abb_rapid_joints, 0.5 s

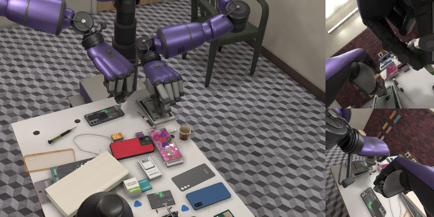R joints 107 68 -117 136 45 -48 56, 620 -308 99, 10 0 -100, 87 49 8, 0, tips 28 71 217, 42 92 220, 10 90 218, -18 75 98, -39 73 89. L joints 78 1 -106 99 -4 -94 104, 764 -168 60, 62 -6 -78, -78 7 -62, 12, tips 29 -54 196, 30 -110 198, 11 -76 130, -17 -70 116, -37 -69 104. Torso joints 398. Camera 1810 -852 1126, -65 42 -64, 48 87 8
T_ROB_R: MoveAbsJ [107.2,67.7,-117.0,135.9,45.1,-48.4,55.7], vmax, fine, tool0;
T_ROB_R: g_MoveTo 0.0;
T_ROB_R: Set_thumb [27.8,70.7,217.0];
T_ROB_R: Set_index [41.9,91.8,219.6];
T_ROB_R: Set_middle [10.2,89.6,218.5];
T_ROB_R: Set_ring [-17.5,75.3,97.6];
T_ROB_R: Set_little [-38.7,72.9,89.2];
T_ROB_L: MoveAbsJ [77.9,1.2,-106.4,99.3,-4.1,-93.8,104.4], vmax, fine, tool0;
T_ROB_L: g_MoveTo 12.3;
T_ROB_L: Set_thumb [29.1,-54.4,195.8];
T_ROB_L: Set_index [30.2,-109.6,197.9];
T_ROB_L: Set_middle [11.0,-76.0,129.9];
T_ROB_L: Set_ring [-17.2,-70.5,115.6];
T_ROB_L: Set_little [-37.1,-68.5,104.0];
Set_torso [397.6];

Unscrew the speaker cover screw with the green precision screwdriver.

T_ROB_R: MoveAbsJ [114.3,69.8,-125.5,128.4,72.3,-30.1,14.1], vmax, fine, tool0;
T_ROB_R: Set_thumb [27.6,79.6,214.2];
T_ROB_R: Set_index [40.0,85.6,217.4];
T_ROB_R: Set_middle [10.2,86.0,217.1];
T_ROB_R: Set_ring [-18.2,75.3,97.5];
T_ROB_R: Set_little [-37.8,72.8,89.4];
T_ROB_L: MoveAbsJ [77.7,1.2,-106.5,99.1,-4.3,-93.7,104.5], vmax, fine, tool0;
T_ROB_L: g_MoveTo 12.1;
T_ROB_L: Set_thumb [29.3,-54.0,195.8];
T_ROB_L: Set_index [30.1,-109.2,197.8];
T_ROB_L: Set_middle [11.0,-76.3,130.3];
T_ROB_L: Set_ring [-17.3,-70.6,115.8];
T_ROB_L: Set_little [-37.3,-68.3,103.2];
Set_torso [399.5];
